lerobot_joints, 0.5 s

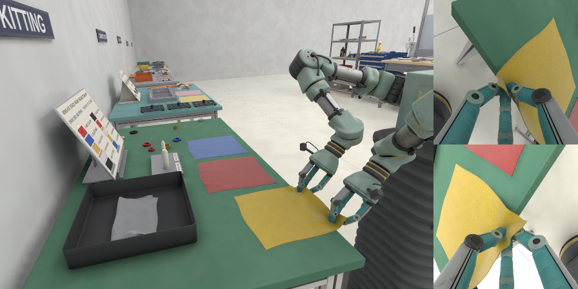R joints 111 14 -134 131 -162 83 110, 484 -86 12, 63 0 -78, -78 0 -63, 0, tips 0 -7 148, 5 6 148, -7 6 149. L joints 112 11 -136 132 -162 82 113, 481 79 12, 63 0 -77, 77 0 63, 0, tips 0 9 147, 5 -4 148, -5 -4 148. Torso joints 314. Base. Camera 915 589 481, -20 -91 -37, -97 23 -5
{"right_j1.pos": 111.2, "right_j2.pos": 13.7, "right_j3.pos": -134.3, "right_j4.pos": 131.2, "right_j5.pos": -161.6, "right_j6.pos": 83.1, "right_j7.pos": 109.9, "right_grip.pos": 0, "right_thumb_x.pos": 0.0, "right_thumb_y.pos": -6.9, "right_thumb_z.pos": 148.2, "right_index_x.pos": 5.4, "right_index_y.pos": 5.6, "right_index_z.pos": 148.1, "right_middle_x.pos": -6.8, "right_middle_y.pos": 6.2, "right_middle_z.pos": 148.8, "left_j1.pos": 112.3, "left_j2.pos": 11.0, "left_j3.pos": -135.7, "left_j4.pos": 131.6, "left_j5.pos": -161.7, "left_j6.pos": 82.4, "left_j7.pos": 113.2, "left_grip.pos": 0, "left_thumb_x.pos": 0.0, "left_thumb_y.pos": 9.5, "left_thumb_z.pos": 147.4, "left_index_x.pos": 5.4, "left_index_y.pos": -3.9, "left_index_z.pos": 147.5, "left_middle_x.pos": -5.1, "left_middle_y.pos": -3.7, "left_middle_z.pos": 147.8, "t1.pos": 314.2, "forward.pos": 0.0, "left.pos": 0.0, "turn_left.pos": 0.0}

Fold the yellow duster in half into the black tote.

{"right_j1.pos": 112.7, "right_j2.pos": 14.8, "right_j3.pos": -132.9, "right_j4.pos": 131.2, "right_j5.pos": -158.6, "right_j6.pos": 81.7, "right_j7.pos": 108.3, "right_grip.pos": 14, "right_thumb_x.pos": 0.0, "right_thumb_y.pos": 14.2, "right_thumb_z.pos": 135.5, "right_index_x.pos": -16.1, "right_index_y.pos": -9.7, "right_index_z.pos": 130.6, "right_middle_x.pos": 17.8, "right_middle_y.pos": -10.3, "right_middle_z.pos": 129.9, "left_j1.pos": 114.0, "left_j2.pos": 12.5, "left_j3.pos": -134.3, "left_j4.pos": 130.8, "left_j5.pos": -157.3, "left_j6.pos": 79.8, "left_j7.pos": 110.5, "left_grip.pos": 12, "left_thumb_x.pos": 0.0, "left_thumb_y.pos": -8.7, "left_thumb_z.pos": 137.3, "left_index_x.pos": -17.3, "left_index_y.pos": 10.0, "left_index_z.pos": 130.6, "left_middle_x.pos": 16.7, "left_middle_y.pos": 9.9, "left_middle_z.pos": 131.1, "t1.pos": 314.2, "forward.pos": 0.0, "left.pos": 0.0, "turn_left.pos": 0.0}
